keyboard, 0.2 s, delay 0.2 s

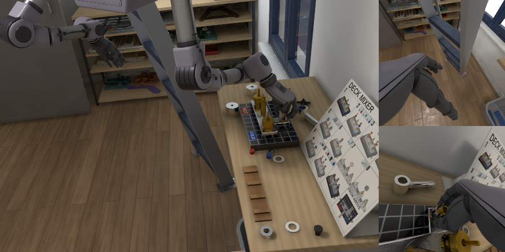R 285 781 1196, 0 100 1, 87 1 -49, 29, tips 13 23 124, 22 67 125, 5 67 125, -12 43 56, -28 40 50. L -363 649 1503, 48 84 -25, 9 -32 -94, 96, tips 15 12 123, 26 -105 124, 5 -106 125, -16 -106 122, -40 -102 103. Base. Camera 867, -5 56 83, 100 10 0

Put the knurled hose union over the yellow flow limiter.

R> e19 z13 thumb 1 -4 0 index 1 5 0 middle 0 3 0 ring 0 -2 6 little 1 -2 5
